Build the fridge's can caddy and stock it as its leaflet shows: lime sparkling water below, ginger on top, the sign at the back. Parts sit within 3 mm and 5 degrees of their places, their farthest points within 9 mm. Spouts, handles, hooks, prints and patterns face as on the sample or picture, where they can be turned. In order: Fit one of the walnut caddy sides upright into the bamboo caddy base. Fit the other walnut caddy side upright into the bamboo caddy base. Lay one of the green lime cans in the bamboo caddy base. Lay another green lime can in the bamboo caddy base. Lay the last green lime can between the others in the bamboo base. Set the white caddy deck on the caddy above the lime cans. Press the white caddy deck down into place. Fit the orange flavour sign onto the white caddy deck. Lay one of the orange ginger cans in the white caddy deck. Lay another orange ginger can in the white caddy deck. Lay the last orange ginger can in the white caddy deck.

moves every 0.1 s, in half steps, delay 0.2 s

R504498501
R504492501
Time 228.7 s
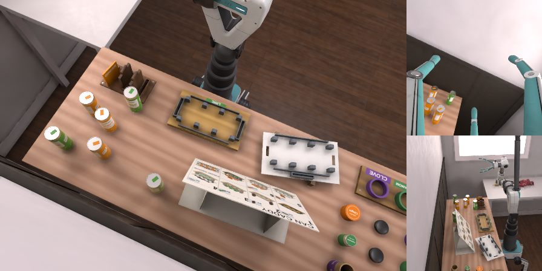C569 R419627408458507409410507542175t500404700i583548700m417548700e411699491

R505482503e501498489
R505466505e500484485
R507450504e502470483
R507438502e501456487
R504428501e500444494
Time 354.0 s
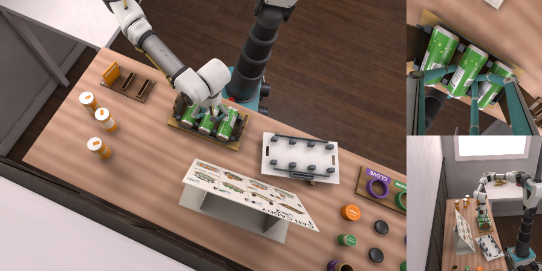C569 R517733361499600506407497536032t500448699i504505696m493505697e453648414

R502500501t500497500i505503499m494503500
Rt500502500i507504501m493504501
Rt500505500i507504502
Rt500506499m498501501
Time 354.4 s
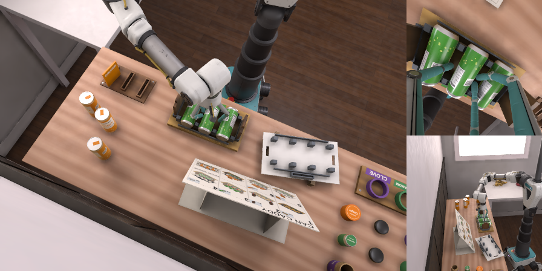C569 R517734361499600506407497536048t500438699i510508694m487508696e453648414

Rt500502500i502500502m499500502
Ri501499502m500499502
Rt500498501m500499502
Ri501500501
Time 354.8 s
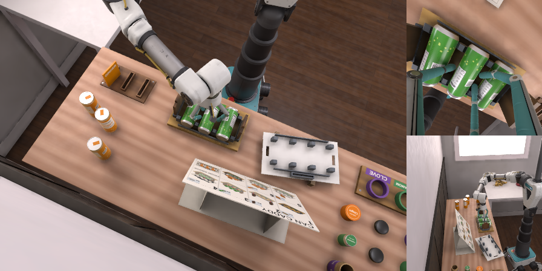C569 R517734361499600506407496536053t500442700i518510699m483510699e453648414

Ri501500501
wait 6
R502490500
R502478500
R502466500
R502458501
R504454501500496500500
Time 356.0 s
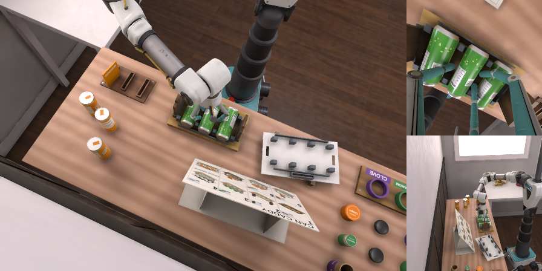C569 R517732361499600506407497536053t500442700i518510699m483510699e453647414

R506452500500490500500
R508456500500484500500
R510462499498478499500
R514464499498472499500
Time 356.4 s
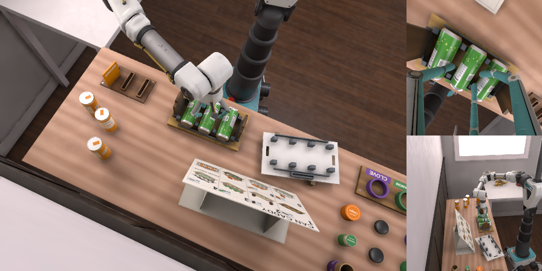C569 R518725360499600506406497533053t500442700i518510699m483510699e452644414

R516464498498468499500
R520462497498464499500
R524462496496462499500
R526460498495458497500e502476491
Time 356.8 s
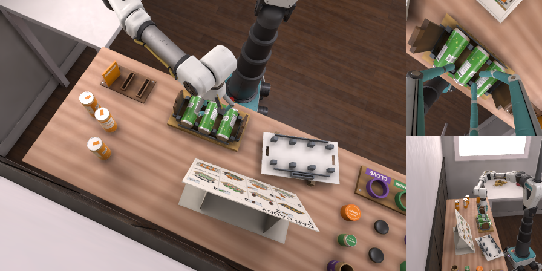C569 R520718360499600505401498517053t500442700i518510699m483510699e453642412

R526460498495458497500e504478491
R526462496498462499500
R524466496498466499500
R522470497498474499500
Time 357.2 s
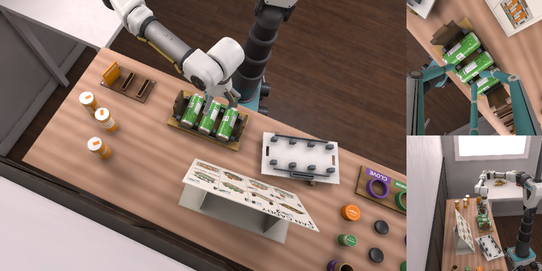C569 R524712359499600502400499492053t500442700i518510699m483510699e454638410

R520474497498482499500
R514482499
R508490500500496500500
hold
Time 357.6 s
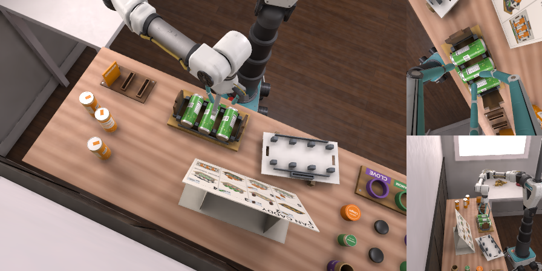C569 R527707358500600500403500477053t500442700i518510699m483510699e455637408

hold
R519498493500498500500t500516499i520511500m480512500
R539498484500496500500t500510499i524514500m475514500
R566500469500486500500t500500499i525514500m475514500
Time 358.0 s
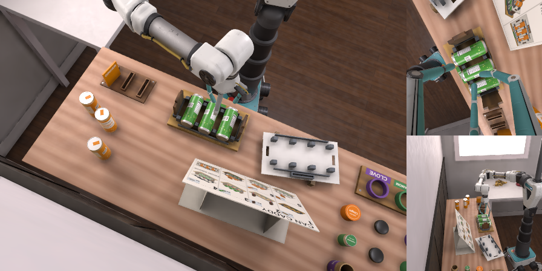C569 R529707357500600500403500476063t500451699i528516700m472516700e455637407

R584502458500476500500t500487500i518510500m482510500
R595502453500466500500t500484501i516509500m484509500
R599502450498458500500t500484501i515509500m485509500
R599502452498454500500t500484500i515509500m485509500
